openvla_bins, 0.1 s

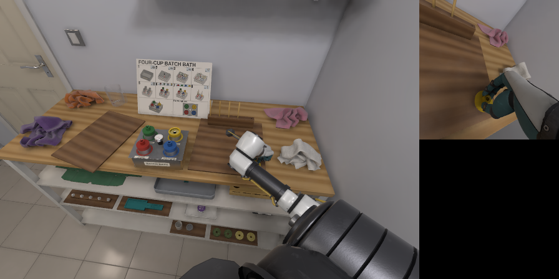R 196 93 825, 0 71 71, 70 -51 50, 11, tips 15 29 124, 25 55 126, 6 55 125, -10 40 62, -21 39 56. Base. Head -37 45. Camera 695, 0 -71 -70

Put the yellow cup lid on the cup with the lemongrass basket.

113 120 127 128 124 124 0 128 128 128 128 128 128 128 127 128 128 128 127 128 128 128 128 128 128 128 128
